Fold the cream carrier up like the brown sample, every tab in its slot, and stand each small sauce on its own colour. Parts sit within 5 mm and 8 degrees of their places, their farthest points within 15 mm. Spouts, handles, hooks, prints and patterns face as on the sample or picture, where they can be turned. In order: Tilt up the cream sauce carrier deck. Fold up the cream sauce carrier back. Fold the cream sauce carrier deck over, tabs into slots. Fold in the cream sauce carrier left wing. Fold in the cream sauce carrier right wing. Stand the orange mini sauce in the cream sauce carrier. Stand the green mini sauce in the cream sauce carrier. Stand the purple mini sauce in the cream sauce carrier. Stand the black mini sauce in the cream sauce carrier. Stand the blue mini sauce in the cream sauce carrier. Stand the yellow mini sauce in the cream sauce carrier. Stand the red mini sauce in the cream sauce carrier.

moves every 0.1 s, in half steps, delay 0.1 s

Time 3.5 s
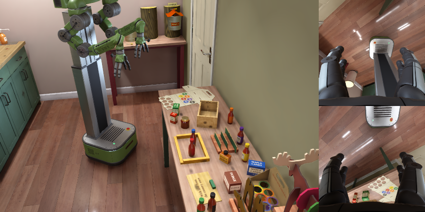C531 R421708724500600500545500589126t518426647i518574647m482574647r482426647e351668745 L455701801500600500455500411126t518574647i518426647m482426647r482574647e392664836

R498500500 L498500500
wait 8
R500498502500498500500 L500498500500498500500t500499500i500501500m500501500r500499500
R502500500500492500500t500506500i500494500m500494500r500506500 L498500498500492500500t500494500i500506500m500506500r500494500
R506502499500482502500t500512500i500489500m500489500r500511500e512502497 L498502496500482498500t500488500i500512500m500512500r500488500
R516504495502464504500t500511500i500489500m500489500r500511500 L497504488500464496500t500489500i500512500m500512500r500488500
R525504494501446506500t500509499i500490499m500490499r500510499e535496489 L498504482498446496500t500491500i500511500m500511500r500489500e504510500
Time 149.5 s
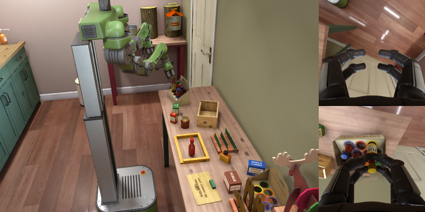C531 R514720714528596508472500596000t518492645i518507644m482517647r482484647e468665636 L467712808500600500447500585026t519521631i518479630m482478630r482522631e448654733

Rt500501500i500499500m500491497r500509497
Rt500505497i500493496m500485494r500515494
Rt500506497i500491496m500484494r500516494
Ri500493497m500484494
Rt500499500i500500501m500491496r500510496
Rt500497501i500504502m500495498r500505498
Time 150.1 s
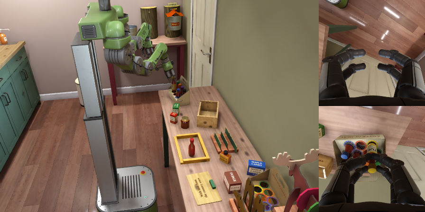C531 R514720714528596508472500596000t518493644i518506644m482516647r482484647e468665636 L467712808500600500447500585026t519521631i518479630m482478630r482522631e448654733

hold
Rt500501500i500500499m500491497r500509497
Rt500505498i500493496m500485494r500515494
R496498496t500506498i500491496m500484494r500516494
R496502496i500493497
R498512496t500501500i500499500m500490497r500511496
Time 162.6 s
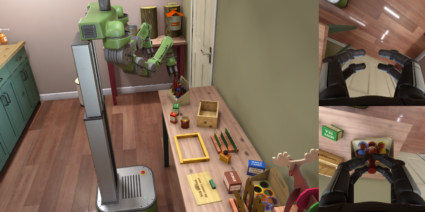C531 R517713703515599504472501596001t518491645i518508645m482517646r482483647e473667632 L467712808500600500447500585026t519521631i518479630m482478630r482522631e448654732

R500540496t500506498i500491496m500484494r500516494
R500522496
R500510496t500499500i500501500m500492497r500508497
R498504496500500500500t500497501i500504501m500495498r500505498
R498500496
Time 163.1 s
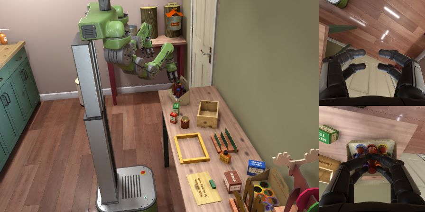C531 R517720703515599504472500596000t518492644i518506644m482517646r482484647e473669631 L467712808500600500447500585026t519521631i518479630m482478630r482522631e448654733

Rt500501500i500499500m500490497r500510497
Rt500506497i500492497m500485494r500515494
Rm500484494r500516494
hold
Rt500499500i500501500m500492497r500508497
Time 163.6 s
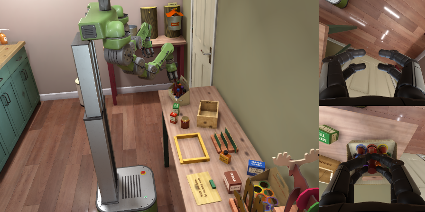C531 R517720702515599504472500596000t518493644i518506643m482516646r482484646e473669631 L467712808500600500447500585026t519521631i518479630m482478630r482522631e448654733

R496496496t500497502i500504502m500495499r500505499
R496494496
Rt500501500i500499500m500491497r500510497
Rt500506497i500492496m500485494r500515494
Rt500506497i500491496m500484494r500516494
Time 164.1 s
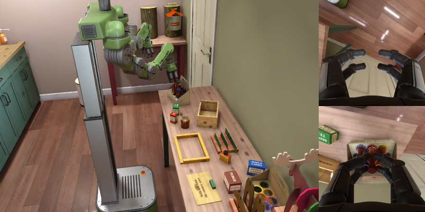C531 R517719702515599504472500596000t518492645i518508644m482517647r482484647e473669631 L467712808500600500447500585026t519521631i518479630m482478630r482522631e448654733

Rm500484494
Rt500498501i500502501m500493498r500507498
Rt500497501i500504501m500495498r500505498
Ri500504501
Rt501500500i500501500m500492497r500508497
Rt500505498i500494497m500486495r500514495
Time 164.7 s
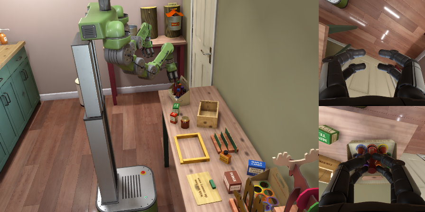C531 R517719702515599504472500596002t518490645i518509644m482517646r482483647e473669631 L467712808500600500447500585026t519521631i518479630m482478630r482522631e448654733

Rt500506497i500491496m500484494r500516494
hold
Rt500500501i500500501m500491497r500509497
R498498496t500497501i500504502m500495498r500505498
R500500496t500497501
R501506494t500499500i500501500m500493498r500507497
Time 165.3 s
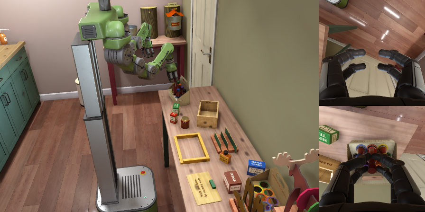C531 R517720702515599504472500596000t519491645i518508644m482517646r482483647e473669631 L467712808500600500447500585026t519521631i518479630m482478630r482522631e448654733

R500516496t500504498i500494497m500487495r500513495
R498530496t500507497i500491496m500484494r500516494
R498542498
R498548498t500502500i500497499m500487496r500512496
R500542498t500497502i500504502m500495499r500505499
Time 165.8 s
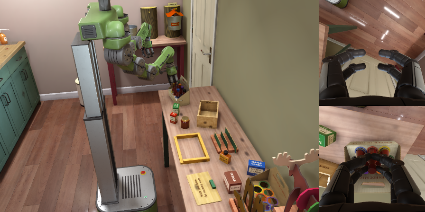C531 R518729702515599504472500596000t519493644i518506643m482516646r482484646e473669630 L467712808500600500447500585026t519521631i518479630m482478630r482522631e448654733

R500532496
R498518496
R496508496t500502499i500497499m500490496r500511496
Rt500506497i500491496m500484494r500516494
Rt500506497
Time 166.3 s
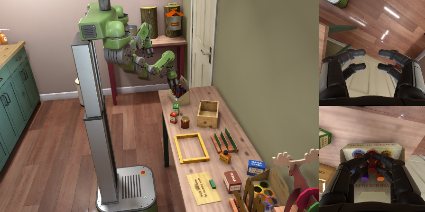C531 R518734702515599504472500596000t519493645i518506644m482517647r482484647e473670630 L467712808500600500447500585026t519521631i518479630m482478630r482522631e448654733

R498500498m500484494r500516494
Rt500498501i500502501m500493498r500507498
Rt500497501i500504501m500495498r500505498
R498498496i500504501
Rt500502499i500498499m500490496r500510496
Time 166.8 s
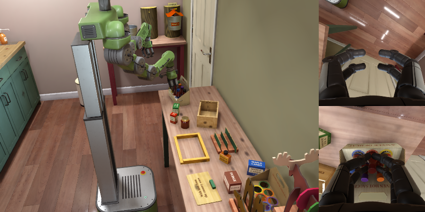C531 R518734702515599504472500596001t519491645i518508644m482517647r482484647e473669630 L467712808500600500447500585026t519521631i518479630m482478630r482522631e448654733

Rt500506497i500492496m500484494r500515494
Ri500492497
R498500496t500498500i500501500m500491497r500508497
Rt500489502i500511503m500500499r500499499
R498498496t500486502i500516503m500505500r500494500
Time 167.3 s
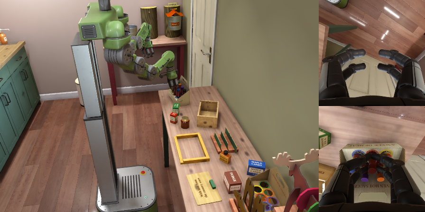C531 R518734702515599504472500596003t519489645i518508644m482517647r482484646e473670630 L467712808500600500447500585026t519521631i518479630m482478630r482522631e448654733

R498496496t500489502r500494500
R498494498m500504500r500494500
R498484498m500503501r500496501
R498466498m500501500
R493456489r500500501
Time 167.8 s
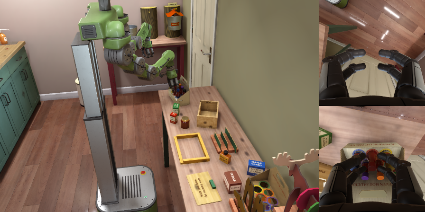C531 R518732702515599504472500596027t519479646i518521646m482522647r482477647e473670630 L467712808500600500447500585026t519521631i518479630m482478630r482522631e448654733

R483454470r500501500
R467462447
R449470419
R438476402
R440480402
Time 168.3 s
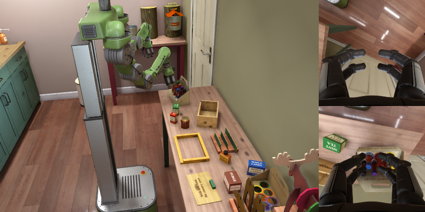C531 R508722687515599505472499596027t519479646i518522646m482522646r482478647e465683617 L467712808500600500447500585026t519521631i518479630m482478630r482522631e448654733

R451484417
R465490445
R479496470
R491498487
hold
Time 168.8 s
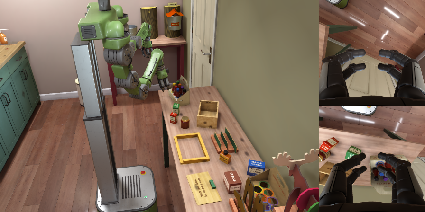C531 R500719674515599505472499596027t519479646i518522646m482522646r482478647e460689607 L467712808500600500447500585026t519521631i518479630m482478630r482522631e448654733

hold
hold
hold
hold
hold
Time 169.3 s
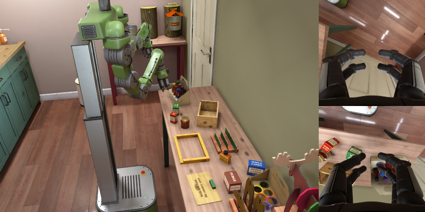C531 R500719673515599504472500596027t519479646i518522646m482522646r482478647e460689607 L467712808500600500447500585026t519521631i518479630m482478630r482522631e448654733

hold
hold
hold
hold
hold
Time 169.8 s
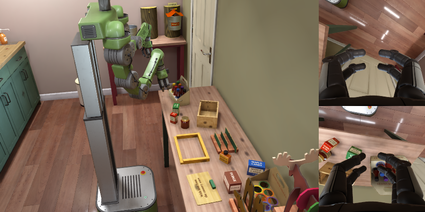C531 R500719674515599504472500596027t519479646i518522646m482522646r482478647e460689607 L467712808500600500447500585026t519521631i518479630m482478630r482522631e448654733

hold
hold
